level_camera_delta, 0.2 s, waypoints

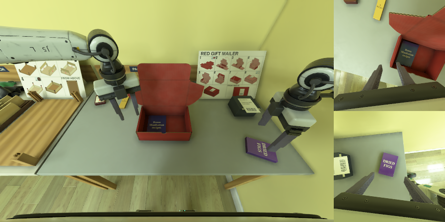R 399 393 226, 14 99 -6, -27 -2 -96, 109. L -156 355 302, 0 100 0, 90 0 43, 52. Base. Head 0 48. Camera 527, 0 74 67, 100 0 0

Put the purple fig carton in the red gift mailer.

R533538496500510497500 L483493490500481500478 B500500500 E500500
